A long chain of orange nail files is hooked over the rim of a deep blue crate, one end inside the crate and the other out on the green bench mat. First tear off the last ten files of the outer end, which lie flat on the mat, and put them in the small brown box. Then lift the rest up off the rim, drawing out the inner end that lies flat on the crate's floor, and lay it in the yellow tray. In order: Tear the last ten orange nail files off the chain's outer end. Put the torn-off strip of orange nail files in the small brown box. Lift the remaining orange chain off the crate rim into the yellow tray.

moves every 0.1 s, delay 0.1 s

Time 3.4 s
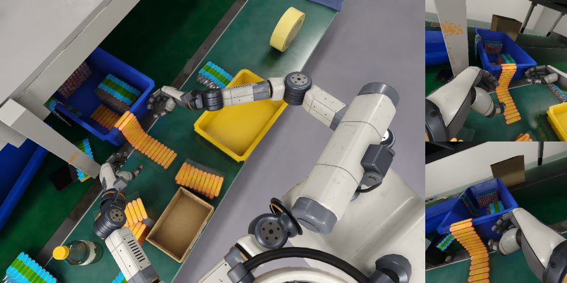C570 R445722358428558461448492585023t515528624i521566625m504567625r488568622l473570609e560699366 L435712311541567562584500445042t515482624i521425625m504425625r488424622l473422609e478681215

R487507498e485495488 L500501501
R494501500e494496495
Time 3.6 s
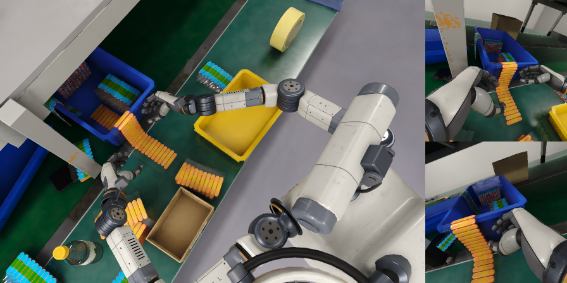C570 R441725356428557460447492584025t515527624i521567625m504567625r488568622l473570609e555699362 L435714312541567562584500445042t515482624i521425625m504425625r488424622l473422609e478681216

R498500500e498499498
Ri500501501e500497500
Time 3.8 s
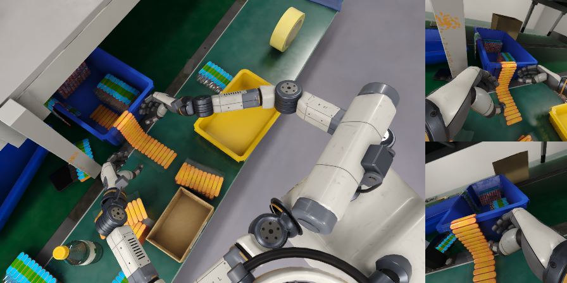C570 R438726356428557461448492585025t515527624i521566625m504567625r488568622l473570609e554698360 L434714312541567562584500445042t515482624i521425625m504425625r488424622l473422609e478681216

Ri501502501
R500499500500500500500
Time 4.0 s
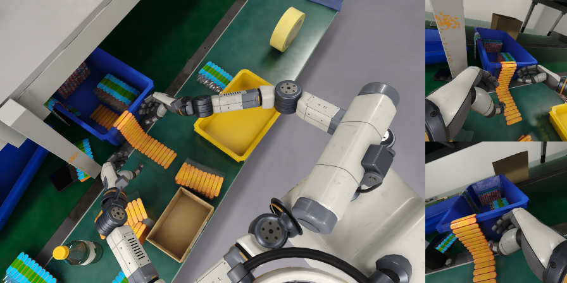C570 R438726356428557461448491585025t515527624i521567625m504567625r488568622l473570609e554698360 L435714312541567562584500445042t515482624i521425625m504425625r488424622l473422609e478681216

hold
hold
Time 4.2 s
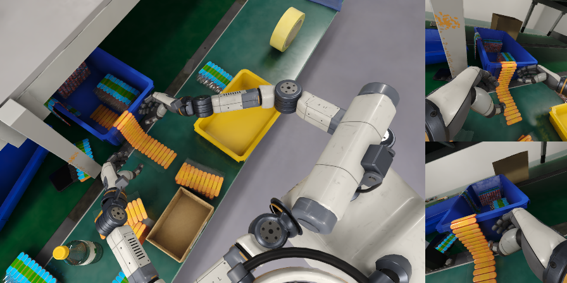C570 R438726356428557461448492585025t515527624i521567626m504567625r488568622l473570609e554698360 L435714312541567562584500445042t515482624i521425625m504425625r488424622l473422609e478681216

R499500499i500501500
R495502494
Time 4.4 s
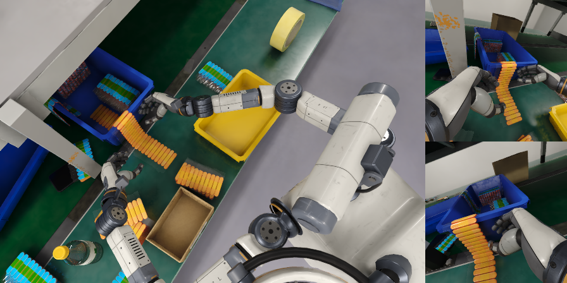C570 R438726356428557461448492585025t515527624i521567626m504567625r488568622l473570609e554698360 L435714312541567562584500445042t515482624i521425625m504425625r488424622l473422609e478681216

R490505487
R487506482
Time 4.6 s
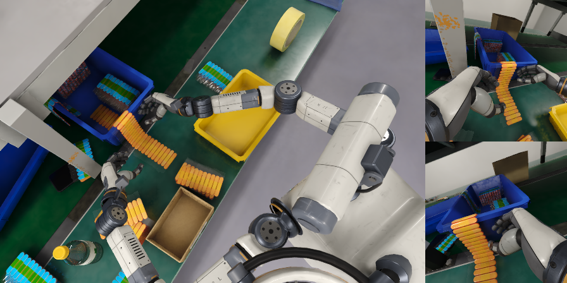C570 R437727355428557461448491585026t515527624i521568626m504567625r488568622l473570609e553698359 L435713312541567562584500445042t515482624i521425625m504425625r488424622l473422609e478681216

R487506481
R487505482i500499500
